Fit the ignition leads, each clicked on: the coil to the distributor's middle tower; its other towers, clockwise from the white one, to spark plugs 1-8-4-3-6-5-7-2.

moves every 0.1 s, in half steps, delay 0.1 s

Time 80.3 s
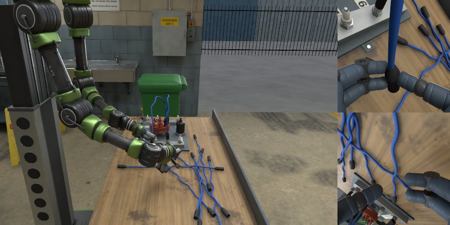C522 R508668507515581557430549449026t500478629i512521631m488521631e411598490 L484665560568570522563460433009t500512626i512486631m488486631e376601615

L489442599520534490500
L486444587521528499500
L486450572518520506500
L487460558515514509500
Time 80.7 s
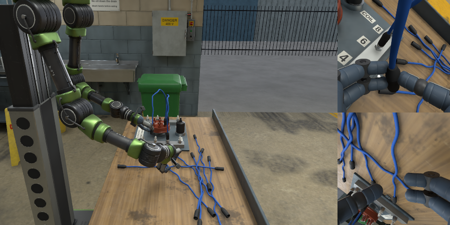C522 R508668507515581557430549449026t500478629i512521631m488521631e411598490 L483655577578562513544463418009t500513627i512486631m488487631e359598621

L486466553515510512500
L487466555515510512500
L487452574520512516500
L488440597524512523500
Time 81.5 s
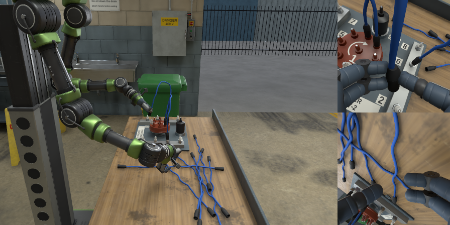C522 R508668507515581557430549449026t500478629i512521631m488521631e411598490 L479638605566573517533492406009t500513628i512486631m488487631e350596606

L535462655523528518500
L543494659515534505500
L552532654505534485500i500520485m500520485
L556554646495532465500
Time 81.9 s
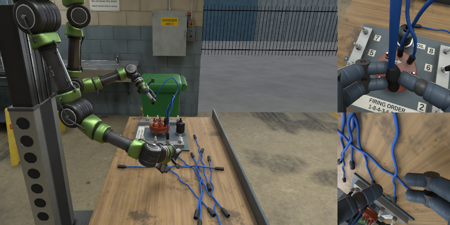C522 R508669507515581557430549449026t500478629i512521631m488521631e411598490 L484631630560578518518509402009t500513628i512486631m488487631e370601602

L550564641491520451500
L544564638490508443500
L536564629496496444500
L533568614498490452500
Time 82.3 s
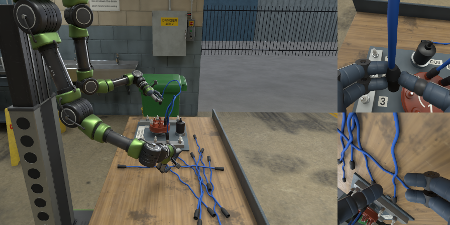C522 R508668507515581557430549449026t500478629i512521631m488521631e411598490 L494641655579561505504502400009t500513628i512487630m488487631e386602611

L538574575501490468500
L542578537
L536570508
L523554500
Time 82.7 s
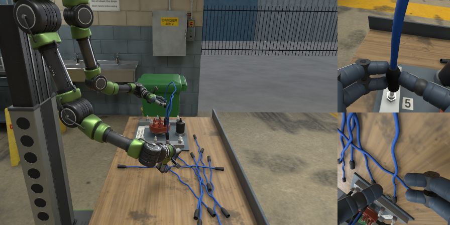C522 R508668507515581557430549449026t500478629i512521631m488521631e411598490 L501653671591542508509500400009t500513628i512487630m488487631e396600622

R499498498 L511530498
hold
hold
Lt500483492m500520484
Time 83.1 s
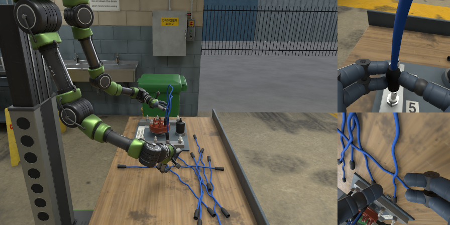C522 R508668507515581557430549449026t500478629i512521631m488521631e411598490 L504660671591542508509500400009t500513628i512487630m488487631e400599626

hold
hold
hold
L498500497
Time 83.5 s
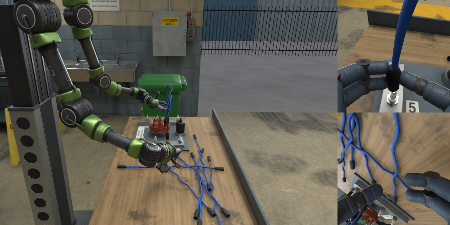C522 R508668507515581557430549449026t500478629i512521631m488521631e411598490 L504660671590542508509500400010t500513629i512487630m488487631e400599626

hold
hold
hold
hold
hold
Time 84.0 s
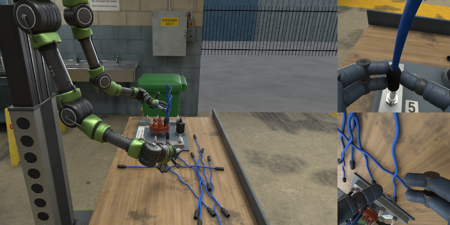C522 R508668507515581557430549449026t500478629i512521631m488521631e411598490 L504661670590542508509500400010t500514629i512487630m488487631e400599626

L499502498502498503500
L500508496506498506500
L500514496507500507500
L500516496507500507500
L501518497506500506500
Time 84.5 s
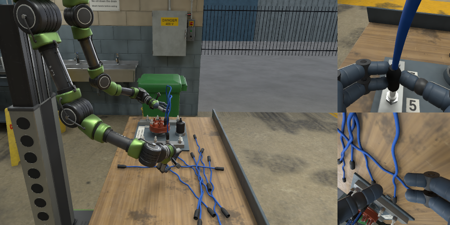C522 R508668507515581557430549449026t500478629i512521631m488521631e411598490 L504663670589544510510503401010t500514629i512487630m488487631e399599625

L499518498
L499518498
L497518499
L497520499
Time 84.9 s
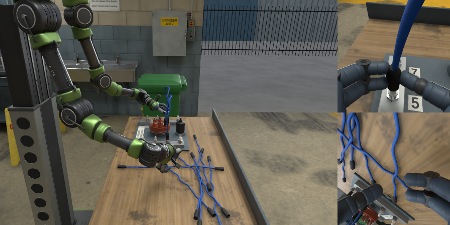C522 R508668507515581557430549449026t500478629i512521631m488521631e411598490 L505666670588546511509506401010t500514629i512487630m488487631e400599626

L497522499
L499526498t500482489i500519486m500520483
L499534498
L501542497
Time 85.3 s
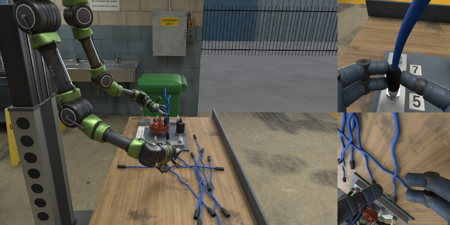C522 R508668507515581557430549449026t500478629i512521631m488521631e411598490 L504669670588546511510506401010t500514629i512487630m488487630e402598628

L499542498
L499540498t500479483i500517490m500518490
hold
L499528498
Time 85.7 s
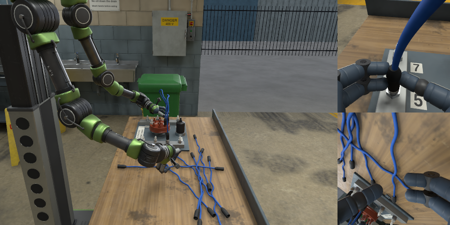C522 R507668506516581557430550449026t500478629i512521631m488521631e411598490 L505671670589545511509506401010t500513627i512487629m488486629e405597631

L499522498
L497514499
L497506499
L497504499
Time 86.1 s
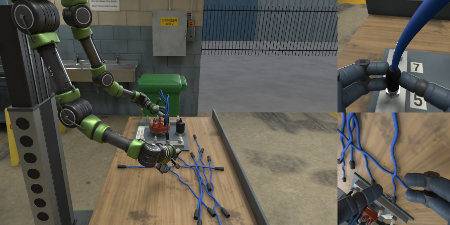C522 R508668507515581557430549449026t500478629i512521631m488521631e411598490 L505671669588546512510507401010t500513626i512487629m488486630e404597630

hold
hold
hold
hold
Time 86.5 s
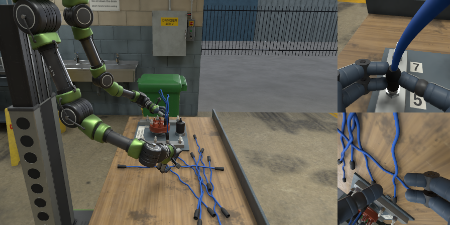C522 R508668507515581557430549449026t500478629i512521631m488521631e411598490 L504671669588546512510506401010t500513626i512487629m488486630e403598629

Lt500485490i500514494m500514492
Lt500494497i500505498m500505498
L497506499t500501500i500500501m500499500
Lt500502500i500499500m500498500
Lt500503500i500498500m500496500
Lt500504500i500496500m500495500
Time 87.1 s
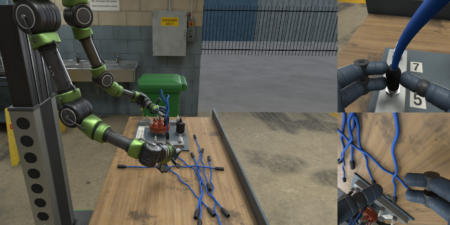C522 R508668507515581557430549449026t500478629i512521631m488521631e411598490 L504672669588546511510506401014t500515627i512485630m488485630e403598629

Lt500506501i500495500m500495500
Lt500506502m500496500
R496498500 L497494499t500503502i500497501
R491496515498500504500 L494486499
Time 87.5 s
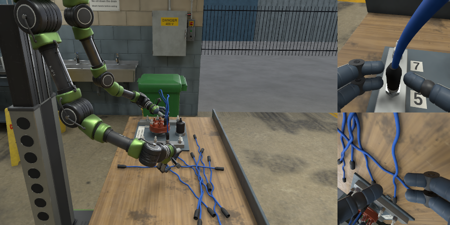C522 R508668507515581557430549449026t500478629i512521631m488521631e411598490 L504672670588546511510506401025t500521628i512480630m488480631e403598629

R486494535495502510500 L493476500t500500501
R476490564489502521500 L485462498
R468486588485504528500 L472446496
R457482616481506533500 L450428496
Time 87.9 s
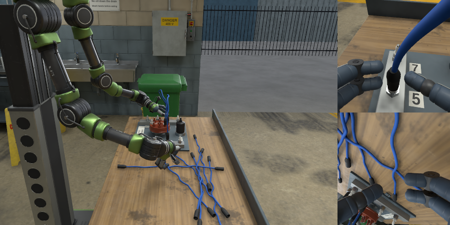C522 R505667514509584553426541448026t500478629i512521631m488521631e408599492 L503668669588546511510506401026t500522629i512479631m488479631e401599627

R452480634478508537500 L430416490500500500500
R449480648478508540500 L413424470500502512500
R451482651477508543500 L401444444500504526500
R452488650477508543500 L394482420499504548500
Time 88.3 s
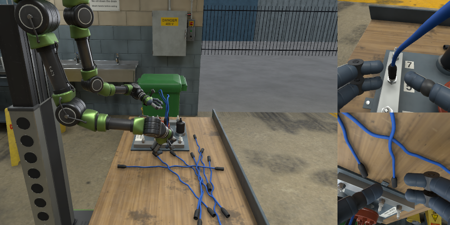C522 R497665537491591541417516447026t500478629i512521631m488521631e402600498 L491655667586549511509506401026t500522629i512479631m488479631e390601616

R458500640478510537500 L392512403498504565500
R469534602485508526500 L395526389494502577500
R479568558 L403528379489498585500
R488578522499502506500 L416532373486494587500
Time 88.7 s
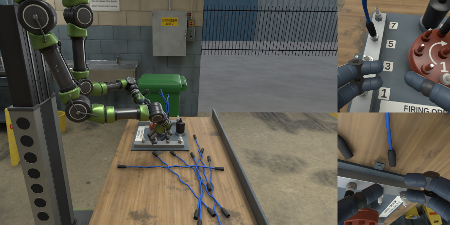C522 R490667559475592531414493450026t500478629i512521631m488521631e408599505 L473657650562578508505506400026t500522629i512479631m488479631e378602603

R492566505 L428536370483492586500
R494540499 L437536377485490578500
L447528392488490567500
R497504499499500498500 L456520414491492550500
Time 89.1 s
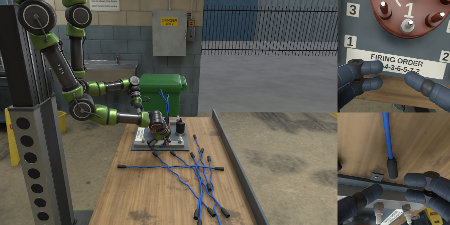C522 R489678560473591531413491451026t500478629i512521631m488521631e411598507 L459664628517599502508500400026t500522629i512479631m488479631e373601602

R497500499 L465512437492494536500
L477506463
hold
hold
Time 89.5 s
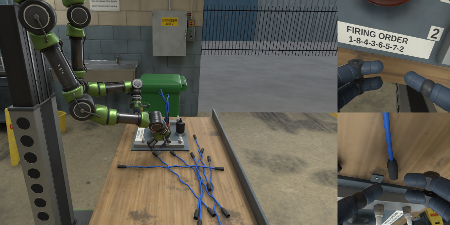C522 R489678561474592530413491451026t500478629i512521631m488521631e411598507 L454666618497600498512499401026t500522629i512479631m488479631e373601604

L499500498
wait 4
R498498497
hold
hold
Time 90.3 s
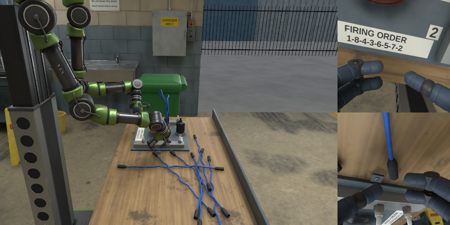C522 R489678560474592530413491451026t500478629i512521631m488521631e411598507 L454666617497600498512498401026t500522629i512479631m488479631e373601604

hold
R498514504497500499500t500498500i500502500m500502500
R495530508496500498500
R495542510495500496500
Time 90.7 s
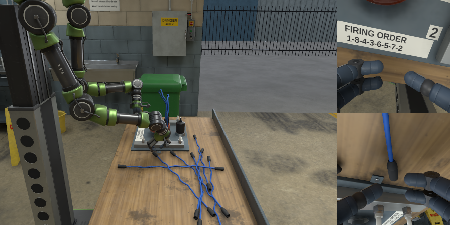C522 R489679560474592530413491451028t500477629i512522631m488522631e411598507 L454666617497600498512498401026t500522629i512479631m488479631e373601604

R494544513495500496500
R493542511
R492536510
R493532507
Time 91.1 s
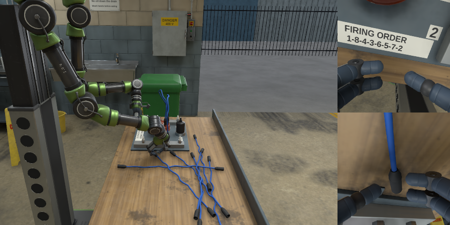C522 R488687563475593527413491451030t500476629i512523631m488523631e413597509 L454666617497600498512498401026t500522629i512479631m488479631e373601604

R492526505
R492518503
hold
hold
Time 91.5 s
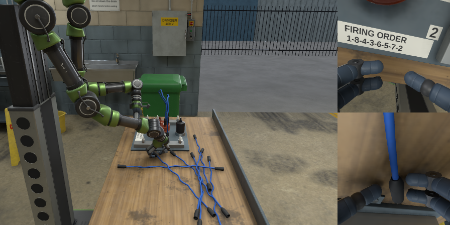C522 R487691564476593528413492451029t500477629i512523631m488523631e415596511 L454666617497600498512498401026t500522629i512479631m488479631e373601604

Rt500499501
hold
Rt500503501i500496500m500496500
Rt500504501i500495500m500495500
Rm500495500
Rt500504501i500495501m500495500
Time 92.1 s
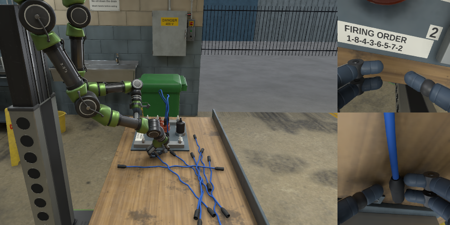C522 R487691564476593528413492451023t500479629i512520630m488520631e415596511 L454666617497600498512498401026t500522629i512479631m488479631e373601604

Rt500504501i500495501m500495500
Rt500504500i500495500m500495500
Rt500505500i500495500m500495500
Rt500501500i500499500m500499500
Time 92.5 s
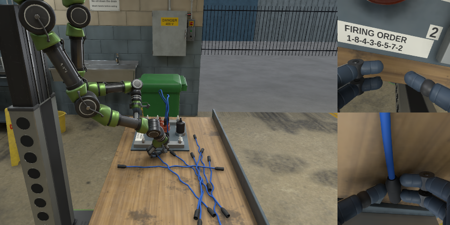C522 R487691564476593527413492451015t500483629i512516630m488515631e415596511 L453666617497600498512498401026t500522629i512479631m488479631e373601604

Rt500508495i500494497m500494496
Rt500516488i500487493m500487492
Rt500522482i500482489m500482488
Rt500520485i500483491
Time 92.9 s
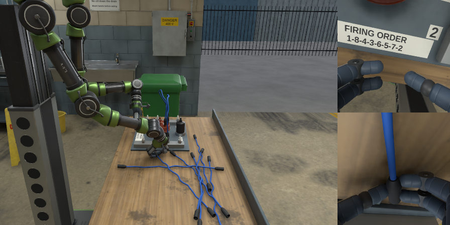C522 R487691564475593527413491451011t500487627i512515629m488514630e415596511 L454666617497600498512498401026t500522629i512479631m488479631e373601604

Rt500517488i500482490
Rt500516491i500481490m500481488
R498498497
R497488495500498500500
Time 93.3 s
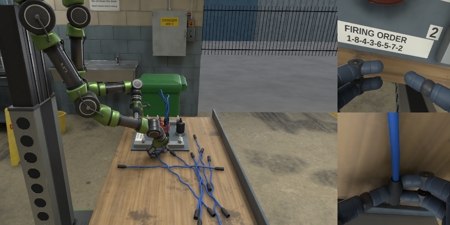C522 R487691564475593527413491451009t500488625i512515630m488514630e415596511 L454666617497600498512498401026t500522629i512479631m488479631e373601604

R494476487499494503500
R486458462497484507500t500515492i500482489m500483489
R476448432493472511500t500511495i500484491m500485491
R465450395491458515500t500510496i500486491m500486491
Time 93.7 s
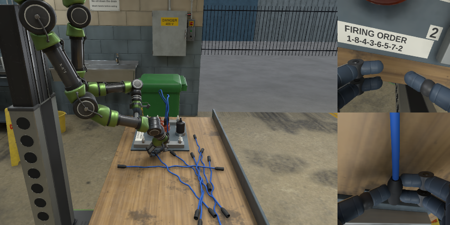C522 R486687560472593525416489446009t500488625i512515631m488514631e413597509 L454666618497600498512498401026t500522629i512479631m488479631e373601604

R452460367493450519500t500512494i500484490m500485490
R437476353494446513500t500515492i500482489m500483489
R424490352499448506500t500517489i500481487m500482487
R415500353502450499500
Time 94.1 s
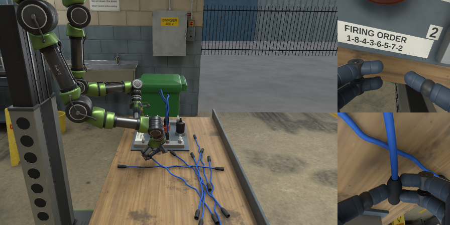C522 R477680538459591511436480426010t500487626i512515631m488513631e409599504 L454666617497600498512498401026t500522629i512479631m488479631e373601604

R413502354505450497500t500516490
R410504356507446496500m500481487
R410510363508442495500
R416524385510440494500
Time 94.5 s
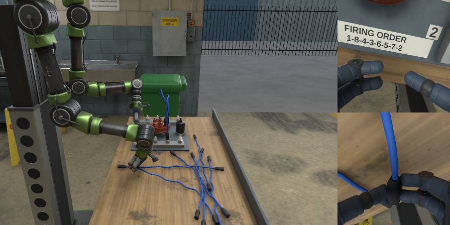C522 R463681513460592502461484409010t500488626i512515630m488513631e397601498 L453666617497600498512498401026t500522629i512479631m488479631e373601604

R429538412510444494500
R448546443508456495500
R465548463503472498500
R481534481t500513494i500483488m500483488
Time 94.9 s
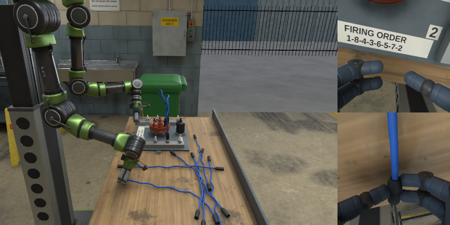C522 R451687498464593496489491401010t500488626i512515630m488513631e391602497 L454666617497600498512498401026t500522629i512479631m488479631e373601604

R491516494500494500500t500509497i500485490m500486490
hold
hold
R497500499
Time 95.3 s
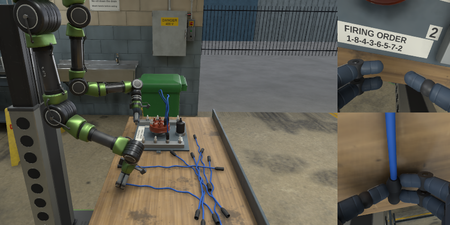C522 R450691496464593495493492401011t500486628i512514630m488513630e391602497 L454666617497600498512498401026t500522629i512479631m488479631e373601604

hold
Rt500509496i500490494m500489493
Rt500503499i500496498m500496498
Rt500499500i500501500m500501500
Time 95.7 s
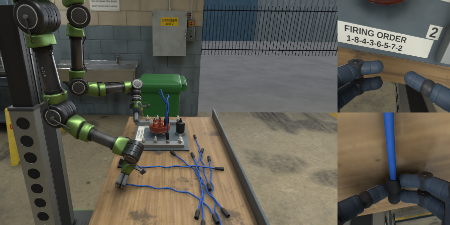C522 R450691496464593494493492401011t500486629i512514630m488513630e391602497 L454666617497600498512498401026t500522629i512479631m488479631e373601604

Rt500498500i500502500m500502500
Rt500497499i500503500m500504500
Rt500496500i500504500m500504500
Rt500493500i500507500m500508500
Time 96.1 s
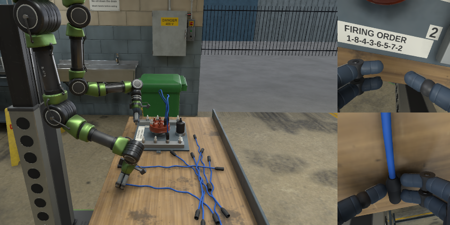C522 R450691496464593494493492401017t500483629i512517630m488516631e391602497 L454666617497600498512498401026t500522629i512479631m488479631e373601604

hold
Ri500504500
Rm500502500
hold
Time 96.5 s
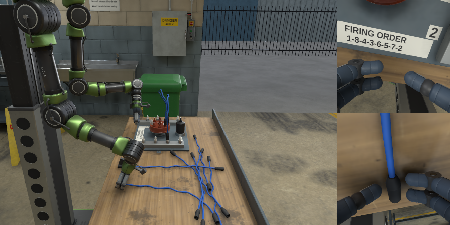C522 R450691496464593494493492401030t500476629i512523630m488523631e391602497 L454666617497600498512498401026t500522629i512479631m488479631e373601604

Rt500500501
R500496500 L497498502500498500500
R506482501 L493492516501490502500
R515466505500502500500 L485484533501480506500
R529450517504508495500 L476474560504466510500
R543444535510518486500 L465464581506454510500
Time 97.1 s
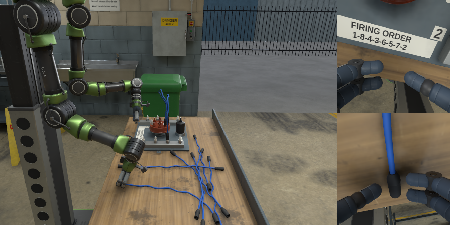C522 R452687497464593495493492401030t500476630i512523630m488523631e391602497 L452664621495600498519499402026t500522629i512479631m488479631e373601604

R558450558520536476500 L457452605509440511500
R569460580531552466500 L448444620510430513500
R579466592538562462500 L437436629513422513500
R585464598543566459500 L430434629513420513500
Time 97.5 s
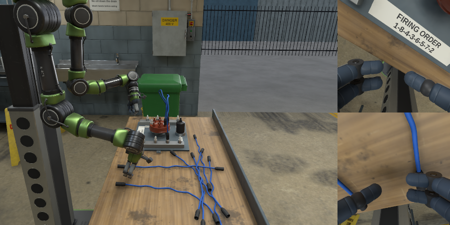C522 R462679508479597513471506404030t500476630i512523630m488523631e388602497 L445656639489599499552505415026t500522629i512479631m488479631e374601601

R587460601546566460500 L422430624514418510500
R586460607547566461500 L418428615513420509500
R585462605543566464500 L417430597511426507500
R582464602538566467500 L424436578509436506500
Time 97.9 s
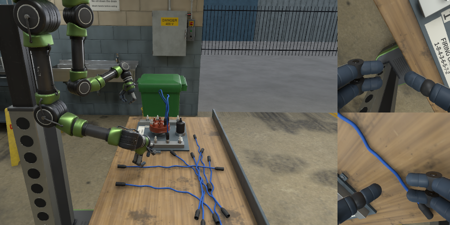C522 R478673526511591540443539427030t500476630i512523630m488523631e381602498 L432644660484599499585514450026t500522629i512479631m488479631e377601599

R580462594531566471500 L436448556508448505500
R578458588524564478500 L452460540505462504500
R575454585519560486500 L471476521504478502500
R570448586514558492500
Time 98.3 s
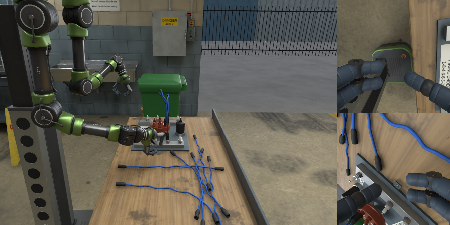C522 R493665543541579545429559461030t500476630i512523630m488523631e378602497 L421636669482598497596517477026t500522629i512479631m488479631e379602599

R566446586511556498500
R564444583506554506500
R558444574505550511500
R549448566501542516500
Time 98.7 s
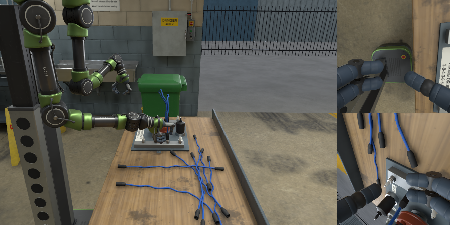C522 R506656558555576534422561489030t500476630i512523630m488523631e385602498 L420635670481598497596518480026t500522629i512479631m488479631e380602600

R535458552500534514500
R524466539499524513500
R513478520 L497498499
R505488508500506504500
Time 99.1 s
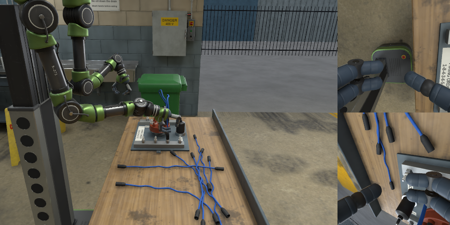C522 R512650567554581523416554505030t500476630i512523630m488523631e396601506 L420635670481598497596518480026t500522629i512479631m488479631e380602600

hold
hold
R498498497
hold
B506495500
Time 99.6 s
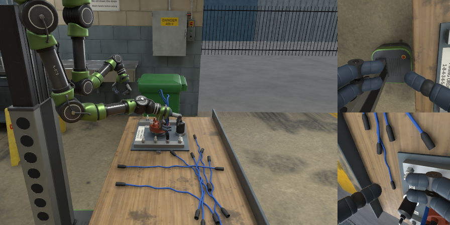C522 R513649567553582523415553506030t500476630i512523630m488523631e397601507 L420635670481598497596518480026t500522629i512479631m488479631e380602600

B517488500
B530479500
L508498490 B541472500
B547467500
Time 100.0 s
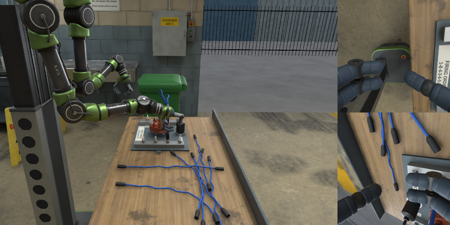C522 R517648564554581522416554506030t500476630i512523630m488523631e404601503 L425635667482598497596517480026t500522629i512479631m488479631e386602595

B550465500
B548466500
B543470501
B534476501
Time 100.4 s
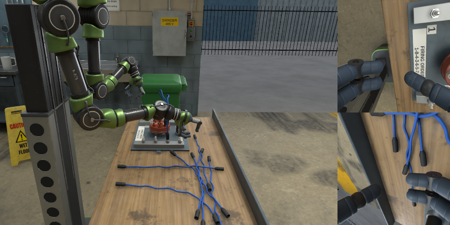C522 R540649548553582523415553507030t500476630i512523630m488523631e424601488 L448635651481598498596518480026t500522629i512479631m488479631e406602581

B524483500
B511492500
hold
hold
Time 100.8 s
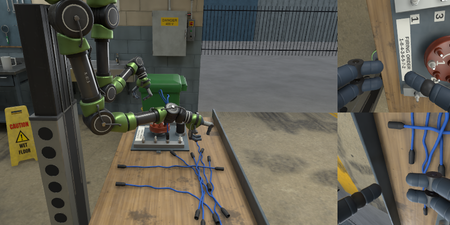C522 R551649541553582523415553506030t500476630i512523630m488523631e435601481 L458635643481598498596518480026t500522629i512479631m488479631e417602573

hold
hold
hold
hold
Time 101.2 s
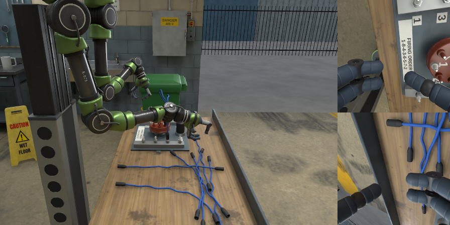C522 R549648542553582523416553506030t500476630i512523630m488523631e435601481 L456635645482598497596517480026t500522629i512479631m488479631e417602574

R500500496500500500500
hold
hold
R496496500
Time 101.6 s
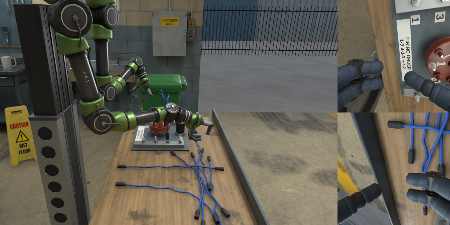C522 R550649541553582523415553506030t500476630i512523630m488523631e435601481 L458635644481598497596518480026t500522629i512479631m488479631e417602574

hold
hold
R499502498 L499502498
R498512497e500514500 L499512498e500514500
